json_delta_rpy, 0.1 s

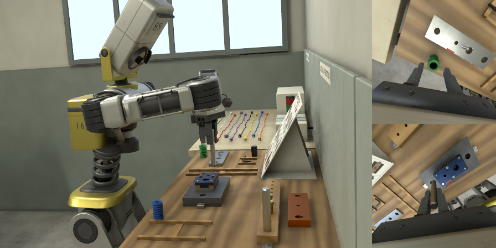R 309 93 170, 0 0 -100, -42 -91 0, 15. L 192 550 80, 0 0 -100, 26 -97 0, 50. Base. Camera 564 -1435 485, -21 96 -16, 98 21 -7

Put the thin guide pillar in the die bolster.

{"right": {"position": {"x": -3.6, "y": 5.6, "z": -16.8}, "rotation": {"roll": -0.1, "pitch": 0.3, "yaw": 0.9}, "grip": 0.00}}
